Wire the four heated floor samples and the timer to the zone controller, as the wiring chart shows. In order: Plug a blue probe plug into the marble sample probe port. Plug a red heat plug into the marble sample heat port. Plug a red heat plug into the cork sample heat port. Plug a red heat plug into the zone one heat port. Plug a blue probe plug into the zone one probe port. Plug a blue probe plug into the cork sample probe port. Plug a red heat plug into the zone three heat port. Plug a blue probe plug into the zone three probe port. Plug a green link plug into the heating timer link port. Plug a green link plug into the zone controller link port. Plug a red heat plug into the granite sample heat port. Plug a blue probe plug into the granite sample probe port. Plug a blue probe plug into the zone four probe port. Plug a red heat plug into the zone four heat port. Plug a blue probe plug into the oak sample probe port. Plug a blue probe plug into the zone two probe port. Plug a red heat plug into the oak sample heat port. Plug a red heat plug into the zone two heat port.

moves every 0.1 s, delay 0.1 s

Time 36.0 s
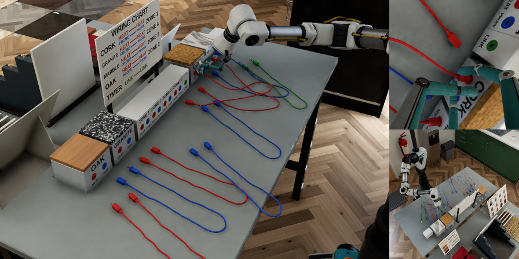C538 R509724613458588522422452540035t500537673i515508697m484508697e630678602

Ri503502503m498502502
Ri499499502
hold
Rm501500501
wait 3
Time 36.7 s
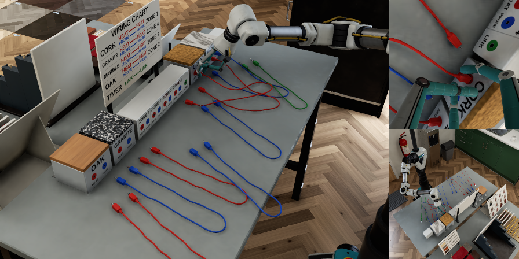C538 R509724613458588522422452540038t500537673i517510700m483510700e630678602

R503492496
R505486492
R503480482
R498479471e490493498
R491481458500499499500
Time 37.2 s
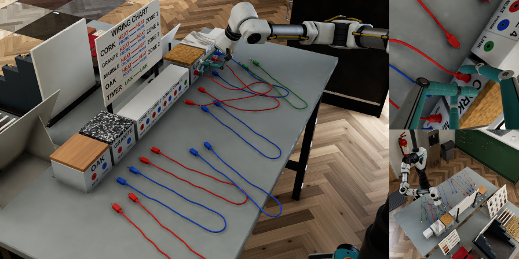C538 R510720610457588522422452540038t500537673i517510700m483510700e629676602

R487485451
R485491446499498498500
R484496447
R485500450
